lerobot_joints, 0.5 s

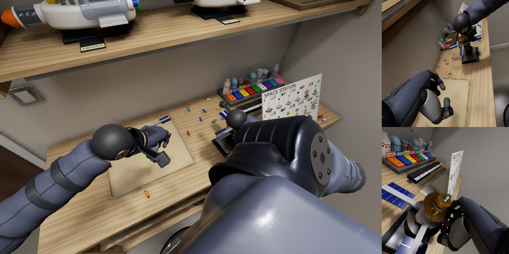R joints -45 37 31 123 8 -101 110, 186 -564 153, 2 -7 -100, -39 -92 5, 11, tips 18 28 107, 19 63 108, 6 44 66, -10 42 58, -22 41 52. L joints 65 0 -80 107 52 -72 27, 340 -202 303, 0 -1 -100, -25 97 -1, 10, tips 18 -29 106, 18 -65 108, 7 -43 74, -10 -40 66, -21 -40 59. Torso joints 876. Base. Head -51 51. Camera 98 -59 761, 40 -49 -78, -78 -63 0
{"right_j1.pos": -45.2, "right_j2.pos": 36.8, "right_j3.pos": 30.6, "right_j4.pos": 123.2, "right_j5.pos": 8.0, "right_j6.pos": -100.9, "right_j7.pos": 109.6, "right_grip.pos": 11, "right_thumb_x.pos": 17.8, "right_thumb_y.pos": 28.0, "right_thumb_z.pos": 106.6, "right_index_x.pos": 18.6, "right_index_y.pos": 63.2, "right_index_z.pos": 108.1, "right_middle_x.pos": 6.5, "right_middle_y.pos": 43.9, "right_middle_z.pos": 65.6, "right_ring_x.pos": -10.1, "right_ring_y.pos": 42.1, "right_ring_z.pos": 57.6, "right_little_x.pos": -21.8, "right_little_y.pos": 41.0, "right_little_z.pos": 52.3, "left_j1.pos": 65.4, "left_j2.pos": -0.4, "left_j3.pos": -80.3, "left_j4.pos": 106.5, "left_j5.pos": 52.0, "left_j6.pos": -71.8, "left_j7.pos": 26.5, "left_grip.pos": 11, "left_thumb_x.pos": 17.9, "left_thumb_y.pos": -28.8, "left_thumb_z.pos": 106.3, "left_index_x.pos": 17.8, "left_index_y.pos": -65.1, "left_index_z.pos": 107.9, "left_middle_x.pos": 6.6, "left_middle_y.pos": -43.4, "left_middle_z.pos": 73.8, "left_ring_x.pos": -10.0, "left_ring_y.pos": -40.1, "left_ring_z.pos": 65.7, "left_little_x.pos": -21.2, "left_little_y.pos": -39.6, "left_little_z.pos": 59.3, "t1.pos": 876.1, "forward.pos": 0.0, "left.pos": 0.0, "turn_left.pos": 0.0, "pan.pos": -50.8, "tilt.pos": 51.3}

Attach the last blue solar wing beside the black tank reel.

{"right_j1.pos": -46.2, "right_j2.pos": 37.8, "right_j3.pos": 32.1, "right_j4.pos": 124.7, "right_j5.pos": 9.6, "right_j6.pos": -102.3, "right_j7.pos": 109.7, "right_grip.pos": 11, "right_thumb_x.pos": 17.9, "right_thumb_y.pos": 28.7, "right_thumb_z.pos": 106.1, "right_index_x.pos": 18.2, "right_index_y.pos": 64.9, "right_index_z.pos": 108.0, "right_middle_x.pos": 6.5, "right_middle_y.pos": 43.7, "right_middle_z.pos": 73.7, "right_ring_x.pos": -10.0, "right_ring_y.pos": 41.0, "right_ring_z.pos": 64.2, "right_little_x.pos": -21.2, "right_little_y.pos": 38.1, "right_little_z.pos": 57.9, "left_j1.pos": 65.4, "left_j2.pos": -0.4, "left_j3.pos": -80.3, "left_j4.pos": 106.5, "left_j5.pos": 52.0, "left_j6.pos": -71.8, "left_j7.pos": 26.5, "left_grip.pos": 11, "left_thumb_x.pos": 17.8, "left_thumb_y.pos": -28.7, "left_thumb_z.pos": 106.4, "left_index_x.pos": 17.8, "left_index_y.pos": -65.1, "left_index_z.pos": 107.9, "left_middle_x.pos": 6.7, "left_middle_y.pos": -43.8, "left_middle_z.pos": 73.3, "left_ring_x.pos": -10.1, "left_ring_y.pos": -40.2, "left_ring_z.pos": 65.4, "left_little_x.pos": -21.7, "left_little_y.pos": -39.6, "left_little_z.pos": 58.6, "t1.pos": 876.2, "forward.pos": 0.0, "left.pos": 0.0, "turn_left.pos": 0.0, "pan.pos": -50.8, "tilt.pos": 51.2}
